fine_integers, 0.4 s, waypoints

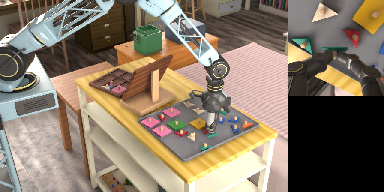R 739 -296 63, 1 -1 -100, 77 64 0, 5, tips 0 -17 176, 30 126 156, 0 11 179, -30 126 156. Base. Camera -34 -1352 983, 35 79 -51, 90 -43 -4
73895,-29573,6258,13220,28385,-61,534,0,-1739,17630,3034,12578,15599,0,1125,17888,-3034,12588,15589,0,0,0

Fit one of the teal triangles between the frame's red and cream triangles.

76799,-23813,10742,13290,28371,-46,0,0,-1151,17420,3034,12764,15410,0,143,17486,-3034,12828,15321,25,0,-1
